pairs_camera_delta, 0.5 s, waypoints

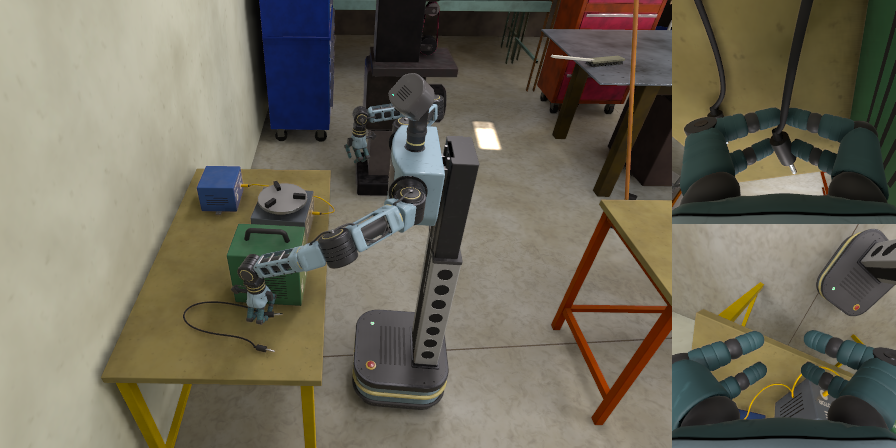R 91 -286 2121, -7 80 60, 47 56 -68, 34, tips 19 -25 109, 19 25 110, -19 25 109, -19 -26 110. L -242 310 1558, 8 79 61, 28 -60 75, 0, tips 19 7 108, 19 -9 108, -19 -17 109, -19 14 108. Base. Camera 1268, 1 -78 -63

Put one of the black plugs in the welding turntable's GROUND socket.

R: position x=+0 y=+0 z=+0 grip=-1 thumb thumb_x=+0 thumb_y=+0 thumb_z=+0 index index_x=+0 index_y=+0 index_z=+0 middle middle_x=+0 middle_y=+0 middle_z=+0 ring ring_x=+0 ring_y=+0 ring_z=+0 | L: position x=+19 y=-42 z=-36 rotation rx=+0.0 ry=-6.0 rz=-4.9 thumb thumb_x=+0 thumb_y=-11 thumb_z=-9 index index_x=+0 index_y=+16 index_z=-14 middle middle_x=+0 middle_y=+18 middle_z=-14 ring ring_x=+0 ring_y=-16 ring_z=-13 | base forward=+0 left=+0 turn_left=+0.0
